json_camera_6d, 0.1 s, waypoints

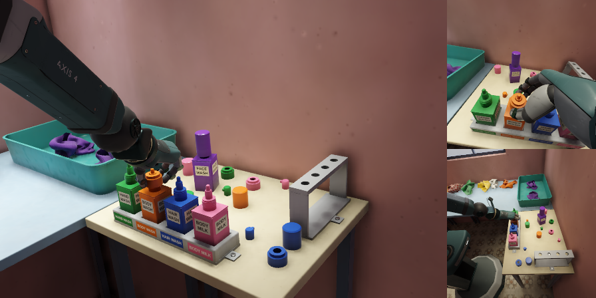R -144 61 858, -27 65 70, 78 -27 56, 30, tips 14 24 124, 24 69 125, 6 69 124. Base. Camera 1269, -7 -93 -35
{"arm": {"position": [-0.144, 0.061, 0.858], "rotation": [-0.559, -0.704, 0.437, 0.783, -0.274, 0.559], "gripper": 0.030, "thumb": [0.014, 0.024, 0.124], "index": [0.024, 0.069, 0.125], "middle": [0.006, 0.069, 0.124]}, "base": [0.000, 0.000, 0.000]}

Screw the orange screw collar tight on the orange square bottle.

{"arm": {"position": [-0.145, 0.061, 0.859], "rotation": [-0.558, -0.704, 0.438, 0.783, -0.273, 0.559], "gripper": 0.016, "thumb": [0.016, 0.032, 0.123], "index": [0.023, 0.065, 0.125], "middle": [0.006, 0.066, 0.124]}, "base": [0.000, 0.000, 0.000]}
